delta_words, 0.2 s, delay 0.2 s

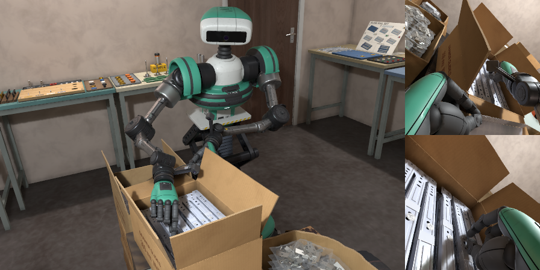R -124 609 748, -5 87 -49, 22 -47 -86, 0, tips 19 57 117, 22 78 127, 7 42 73, -10 39 65, -22 39 59. L -71 560 1016, -80 21 -56, -59 -11 80, 0, tips 15 -43 124, 17 -51 125, 7 -45 63, -10 -43 56, -22 -42 51. Base. Camera 1483, -2 40 92, 100 5 0

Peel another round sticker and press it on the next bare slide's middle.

R right 1 up 4 tipaway 0t498490504i500503500m500500500r500500500l500500500 L right 0 tipaway 0t502475488i505526486r500501501l501500501 B500500500
